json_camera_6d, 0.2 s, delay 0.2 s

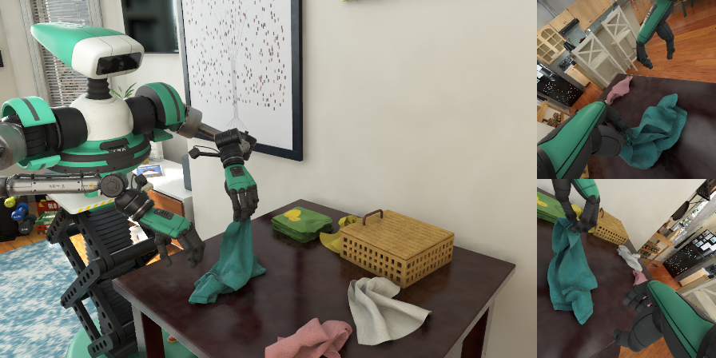R -195 181 944, 12 95 30, 99 -10 -6, 45, tips 15 17 124, 21 77 125, 4 77 125, -13 77 122, -28 80 109. L -86 100 1136, 5 97 24, -32 -21 92, 0, tips 6 -53 118, 18 -54 124, 3 -63 128, -13 -52 122, -28 -54 109. Camera 1352, -3 -95 -32
{"right": {"position": [-0.195, 0.181, 0.944], "rotation": [0.027, -0.304, 0.952, 0.993, -0.102, -0.061], "gripper": 0.045, "thumb": [0.015, 0.017, 0.124], "index": [0.021, 0.077, 0.125], "middle": [0.004, 0.077, 0.125], "ring": [-0.013, 0.077, 0.122], "little": [-0.028, 0.080, 0.109]}, "left": {"position": [-0.086, 0.100, 1.136], "rotation": [-0.947, 0.125, -0.295, -0.316, -0.214, 0.925], "gripper": 0.000, "thumb": [0.006, -0.053, 0.118], "index": [0.018, -0.054, 0.124], "middle": [0.003, -0.063, 0.128], "ring": [-0.013, -0.052, 0.122], "little": [-0.028, -0.054, 0.109]}}

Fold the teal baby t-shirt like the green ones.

{"right": {"position": [-0.195, 0.181, 0.944], "rotation": [0.027, -0.304, 0.952, 0.993, -0.102, -0.061], "gripper": 0.045, "thumb": [0.015, 0.016, 0.124], "index": [0.021, 0.077, 0.125], "middle": [0.004, 0.077, 0.125], "ring": [-0.013, 0.078, 0.122], "little": [-0.028, 0.080, 0.109]}, "left": {"position": [-0.083, 0.100, 1.136], "rotation": [-0.947, 0.126, -0.295, -0.316, -0.214, 0.924], "gripper": 0.000, "thumb": [0.020, -0.075, 0.105], "index": [0.020, -0.037, 0.116], "middle": [0.004, -0.046, 0.120], "ring": [-0.013, -0.052, 0.122], "little": [-0.028, -0.054, 0.109]}}
